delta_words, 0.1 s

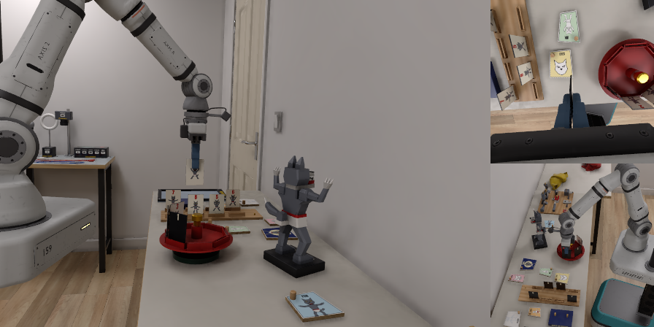R -141 140 1002, 0 100 1, 24 1 -97, 2. Camera 351, 1 13 99, 100 -5 0

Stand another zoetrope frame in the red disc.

R right 10 up 5 near 60 tipaway 0 close 2
